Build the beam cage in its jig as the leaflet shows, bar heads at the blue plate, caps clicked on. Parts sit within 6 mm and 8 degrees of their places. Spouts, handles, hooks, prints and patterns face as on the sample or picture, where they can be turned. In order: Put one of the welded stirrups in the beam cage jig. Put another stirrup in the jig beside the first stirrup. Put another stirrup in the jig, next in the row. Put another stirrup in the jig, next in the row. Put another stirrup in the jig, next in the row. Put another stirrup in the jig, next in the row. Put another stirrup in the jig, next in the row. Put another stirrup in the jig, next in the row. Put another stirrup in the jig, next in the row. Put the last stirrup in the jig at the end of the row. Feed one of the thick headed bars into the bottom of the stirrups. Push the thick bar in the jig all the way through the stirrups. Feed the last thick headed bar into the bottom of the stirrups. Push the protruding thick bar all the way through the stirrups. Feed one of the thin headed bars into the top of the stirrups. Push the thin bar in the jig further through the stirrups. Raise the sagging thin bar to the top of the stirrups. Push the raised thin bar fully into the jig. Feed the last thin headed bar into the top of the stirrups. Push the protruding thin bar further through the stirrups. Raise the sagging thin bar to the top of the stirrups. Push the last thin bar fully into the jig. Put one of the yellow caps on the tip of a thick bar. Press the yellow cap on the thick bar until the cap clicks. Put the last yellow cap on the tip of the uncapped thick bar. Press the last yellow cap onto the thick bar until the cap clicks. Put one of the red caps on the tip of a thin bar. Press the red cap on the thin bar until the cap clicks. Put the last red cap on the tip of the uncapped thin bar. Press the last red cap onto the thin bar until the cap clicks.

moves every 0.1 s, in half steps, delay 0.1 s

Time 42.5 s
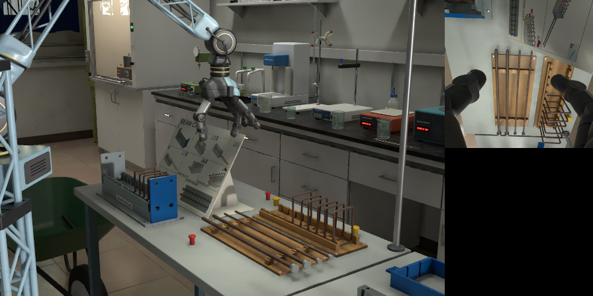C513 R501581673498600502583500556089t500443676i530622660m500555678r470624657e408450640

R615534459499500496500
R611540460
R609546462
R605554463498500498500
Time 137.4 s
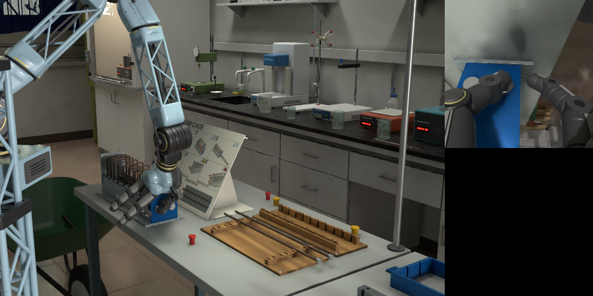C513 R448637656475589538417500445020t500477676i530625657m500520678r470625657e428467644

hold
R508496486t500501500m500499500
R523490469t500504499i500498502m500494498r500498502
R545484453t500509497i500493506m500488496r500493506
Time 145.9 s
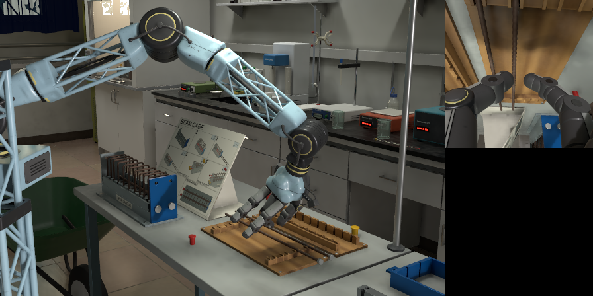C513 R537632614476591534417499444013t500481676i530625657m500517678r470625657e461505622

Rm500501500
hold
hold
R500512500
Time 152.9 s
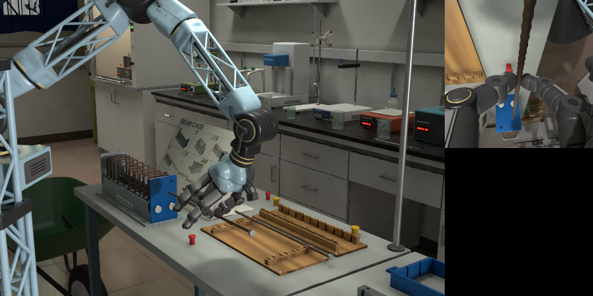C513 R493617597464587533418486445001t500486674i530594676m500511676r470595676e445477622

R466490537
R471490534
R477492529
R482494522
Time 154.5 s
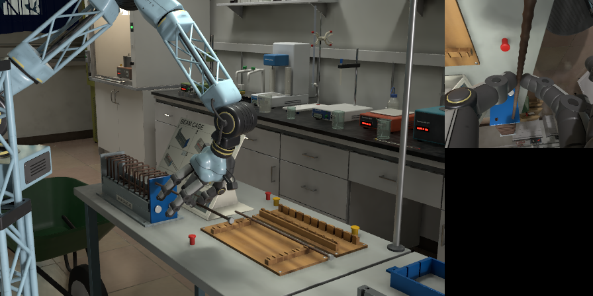C513 R481616613462586533419486443001t500486674i530594676m500511676r470595676e438471629

R476500545500498500500
R467494555498498498500
R460486560493498497500
R460484562491500494500
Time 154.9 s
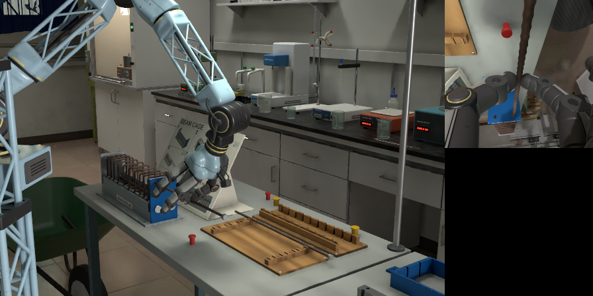C513 R475615623462587532419486442001t500486674i530594676m500511676r470595676e431466636

R460484562488500492500
R460484562488498492500
R461486564486498492500
R459490564486498492500
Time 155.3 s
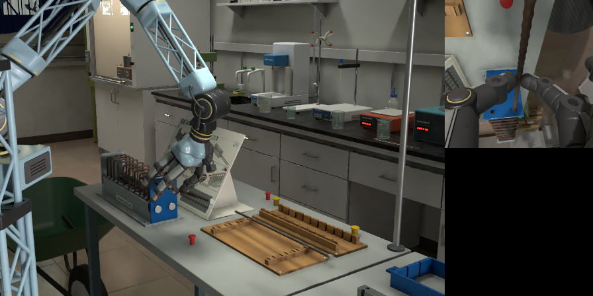C513 R468613635467591525419486443001t500486674i530594676m500511676r470595676e421460642

R457496565486498492500
R456502563486498492500
R458508562489498494500
R460512558493498495500
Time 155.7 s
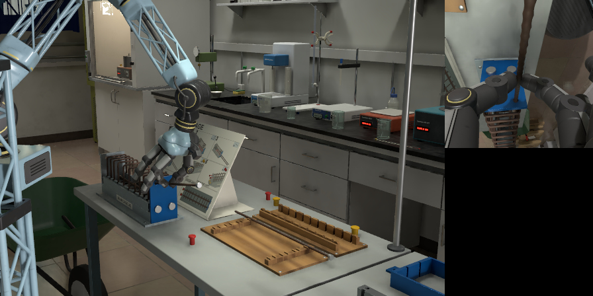C513 R459612648473595515419485444001t500486674i530594676m500511676r470595676e407455652

R466512549495500497500
R474508537
R487504521
hold
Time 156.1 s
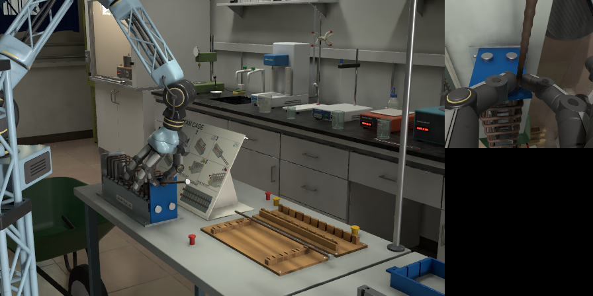C513 R451615659475596510419485444001t500486674i530594676m500511676r470595676e400454658

R500500498
hold
R500500500500500500500t500513494m500478489
Rt500505498m500492497
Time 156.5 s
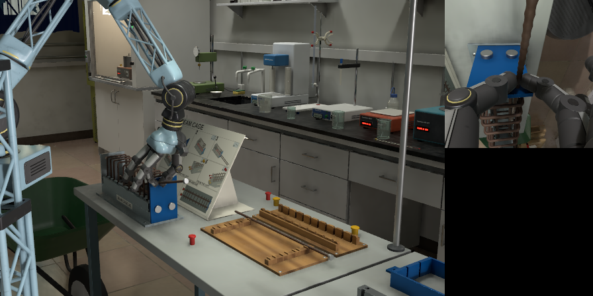C513 R451615660475596511419485444001t500486674i530594676m500511676r470595676e400454658

Rt500499500m500500501
Rm500501500
Rt500499500
Rm500500499
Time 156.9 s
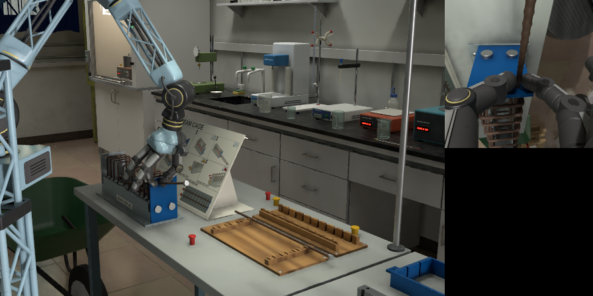C513 R451615660475596510419485444005t500485675i530594676m500513678r470595676e400454658

Rt500497500m500502499
Rm500503499
Rt500497499
Rt500498500i500509496m500502500r500509496
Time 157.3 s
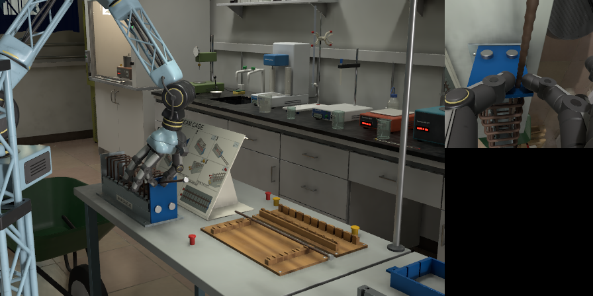C513 R451615660475596511419485444009t500483675i530594676m500514676r470595676e400454658

R500496498t500498501i500517491m500503502r500519490
R504480491t500498501i500517491r500520489
R513460481t500498501i500516490m500503501r500516489
R528446463i500515489r500511491
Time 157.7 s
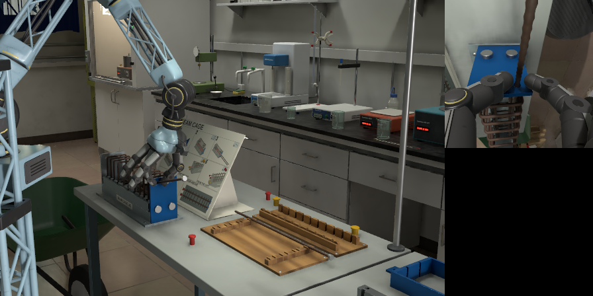C513 R451613659475596511418485444014t500480675i530608670m500518678r470611668e400453657

R541442448i500511491m500501500r500505496
R555450435i500508493r500508493
R562462426t500499500r500508493
R566468425502502500500r500505496
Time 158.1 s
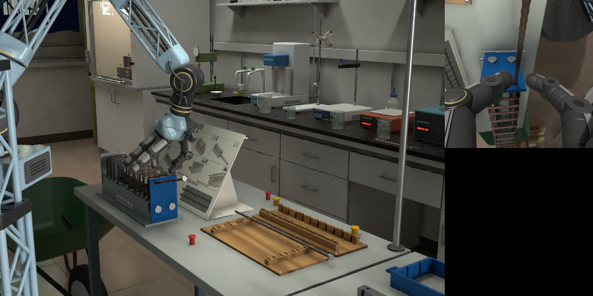C513 R462600647475596511418485444017t500479675i530623658m500519678r470619662e401450649

R566470425r500505496
R566470423r500504496
R562476426500502500500r500502498
R551504442r500502498
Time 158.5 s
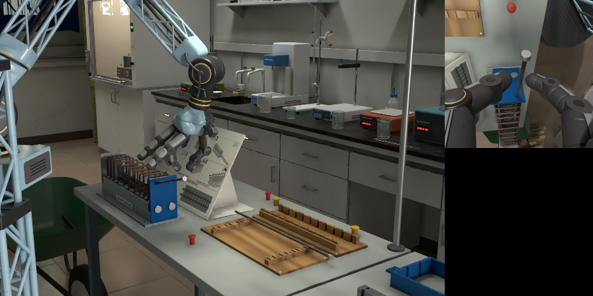C513 R476594630475596512418486445017t500479675i530624657m500519678r470623659e409452644

R532536462r500504496
R507544495500500500500
R487534521
R474526537
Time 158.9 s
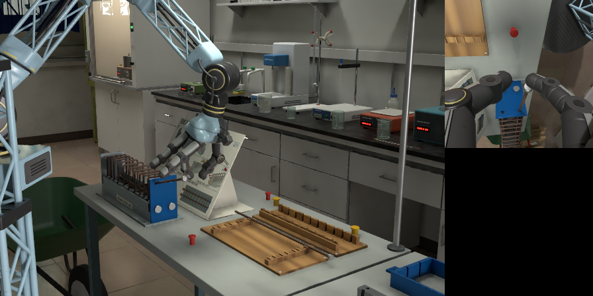C513 R481600625475596513418486445017t500479675i530624657m500519678r470622659e416457644

R470526546
R469530552
R465530555
R462528558
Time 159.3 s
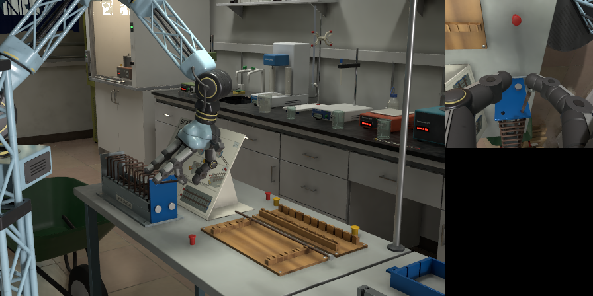C513 R475606635475596513418486445018t500479675i530624657m500519678r470622659e413457649

R460524558e483496517
R462522558
R463520555
R468516548
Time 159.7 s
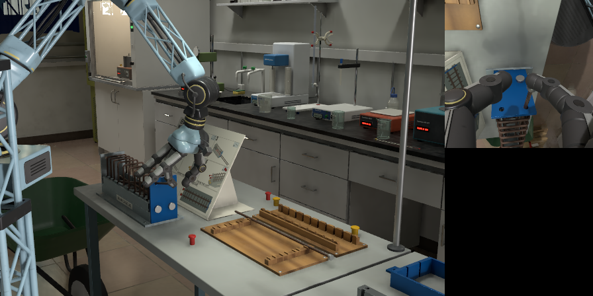C513 R466612647475596512418486445018t500479675i530624657m500519678r470622659e409457654

R474510537
R479508528
R482506526
R489504518
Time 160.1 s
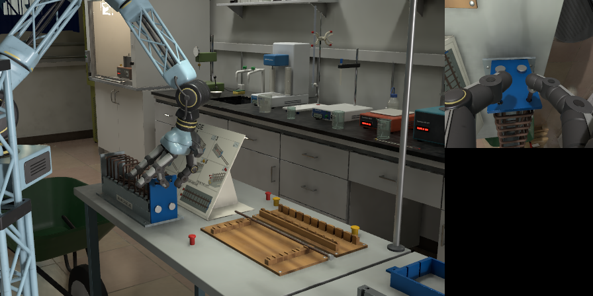C513 R461614655475596512418486445018t500479675i530624657m500519678r470622659e406456657

hold
hold
hold
R505484493
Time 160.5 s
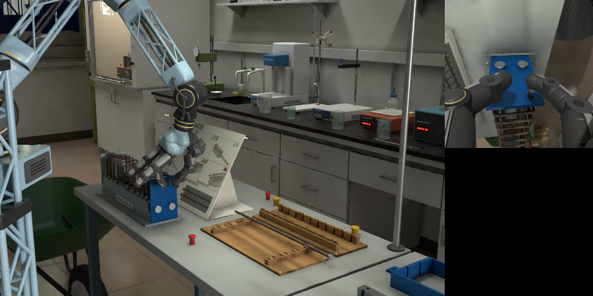C513 R460615656475596513418486445018t500479675i530624657m500519678r470622659e406456657

R506464489500500498500
R491446508499500496500
R469442534499500494500
R448462560499500492500
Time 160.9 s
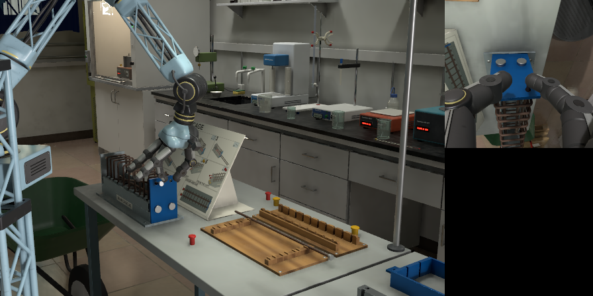C513 R460608656477596513417487445018t500479675i530624657m500519678r470622659e401452655

R438486572499500492500
R435500579499498492500
R433500579501498492500
R432500577501500494500
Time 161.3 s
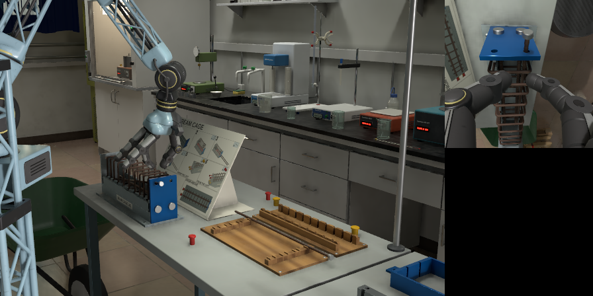C513 R448603671483598512417492445018t500479675i530624657m500519678r470622659e386446655

R432500577501500494500
R435500579501500492500
R433500579499500492500
R436502574499498494500
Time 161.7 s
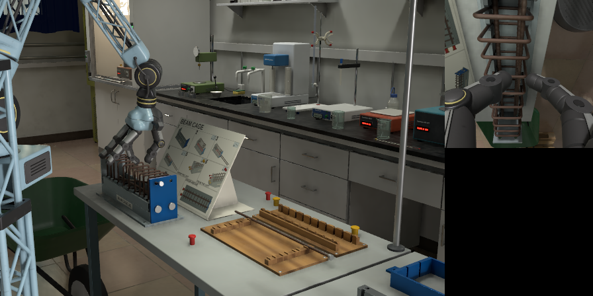C513 R432603690490599512417498445018t500479675i530624657m500519678r470622659e370443658

R444508571501498496500
R459512554502500498500
R474510535
R489506518
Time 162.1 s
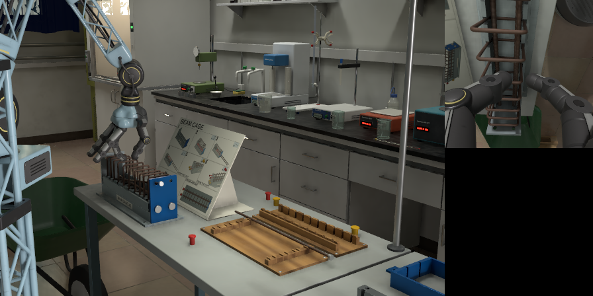C513 R421605702493599511417500444018t500479675i530624657m500519678r470622659e365443661

hold
hold
hold
R502518500495500497500
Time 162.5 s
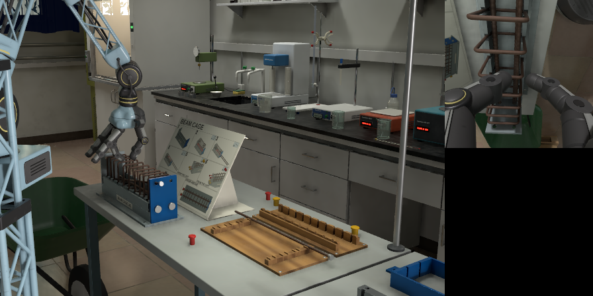C513 R420605705492599511417500444018t500479675i530624657m500519678r470622659e364444663

R506536499489500494500
R502550502486500492500e483538562
R500556502488500492500e477544567
R498556502493500493500e477546567
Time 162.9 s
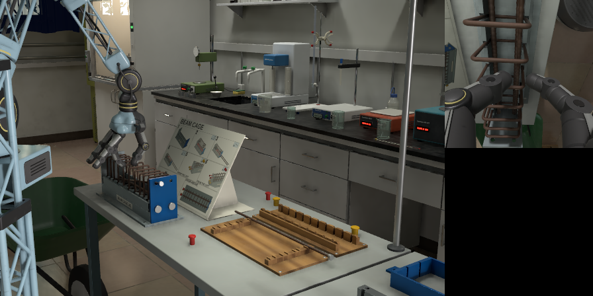C513 R421612705496600505417499444018t500479675i530624657m500519678r470622659e362449671

R498552502493500495500e480544560
R500544500e494534544
R500536500e507522525
R500520500e508510511
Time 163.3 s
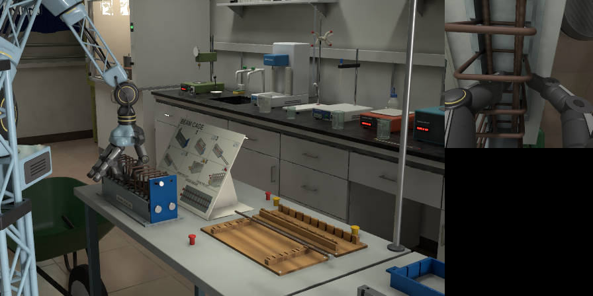C513 R421624705499600500417499444018t500479675i530624657m500519678r470622659e360459685

R500506500e502502502
R500498500500500498500e500498498
Re500498498
R500500500
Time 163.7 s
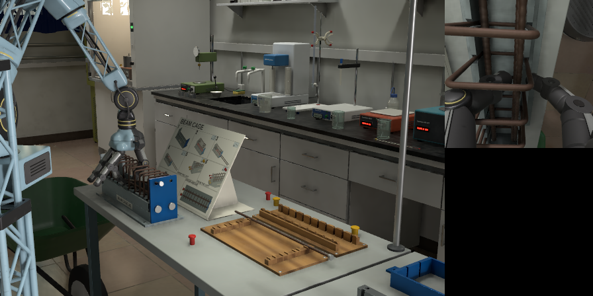C513 R421626705500600500417500444018t500479675i530624657m500519678r470622659e360460685

Rt500501500m500499500r500503498
Rt500504500m500496500
hold
Rt500504500m500496500
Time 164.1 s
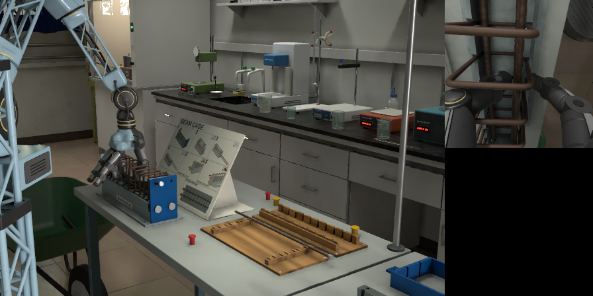C513 R420626705500600500417500444016t500479675i530624657m500518678r470623658e360460685

Rt500504500m500496500
Rt500504500m500496500
Rt500504500m500496500
Rt500499500m500495500
